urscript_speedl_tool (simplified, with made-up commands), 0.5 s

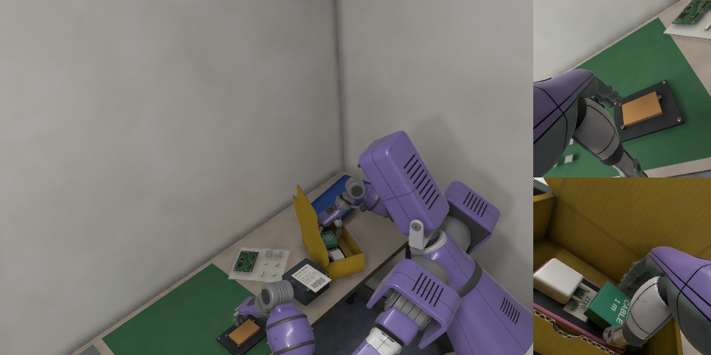R 71 1244 1438, -10 99 -3, -95 -11 -28, 51, tips 15 12 124, 21 79 126, 4 77 125, -12 75 121. L -177 1176 1002, 0 100 0, 82 0 -57, 96, tips 15 12 123, 21 -106 124, 4 -106 125, -13 -107 122. Base. Camera 1291, -7 55 83, 99 13 0

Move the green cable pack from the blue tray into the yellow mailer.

right: speedl(in_tool([-0.001, -0.003, 0.019, -0.01, -0.01, 0.00]), a=5)
right: rq_move(112)
right: set_thumb([0.000, -0.029, 0.002])
right: set_index([0.000, 0.016, 0.002])
right: set_middle([0.001, 0.014, 0.002])
right: set_ring([0.000, 0.007, 0.000])
left: speedl(in_tool([0.000, 0.000, 0.000, 0.00, 0.00, 0.00]), a=5)
left: rq_move(0)
left: set_thumb([0.000, 0.000, 0.000])
left: set_index([0.000, 0.000, 0.000])
left: set_middle([0.000, 0.000, 0.000])
left: set_ring([0.000, 0.000, 0.000])
set_base([0.000, 0.000, 0.000])
